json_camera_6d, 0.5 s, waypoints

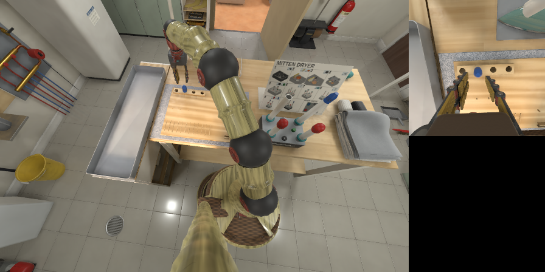R -141 -361 863, 0 39 92, 99 11 -4, 44. Base. Camera 795, 0 -38 -92
{"arm": {"position": [-0.141, -0.361, 0.863], "rotation": [0.118, -0.914, 0.389, 0.993, 0.109, -0.044], "gripper": 0.044}, "base": [0.000, 0.000, 0.000]}

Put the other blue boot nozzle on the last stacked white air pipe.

{"arm": {"position": [-0.138, -0.334, 0.932], "rotation": [0.118, -0.917, 0.381, 0.993, 0.110, -0.042], "gripper": 0.044}, "base": [0.000, 0.000, 0.000]}
